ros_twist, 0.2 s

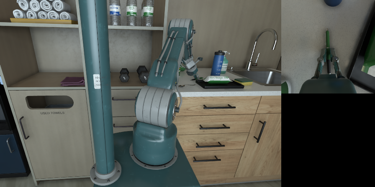R 627 -411 14, 29 -60 -74, -89 -45 2, 9. Base. Camera -404 93 311, 92 -9 -37, -9 -100 2

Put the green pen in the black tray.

twist: {linear: {x: 0.002, y: 0.001, z: 0.009}, angular: {x: 0.00, y: -0.01, z: 0.00}}
gripper: {position: 0.000}
cmd_vel: {linear: {x: 0.000, y: 0.000}, angular: {z: 0.00}}
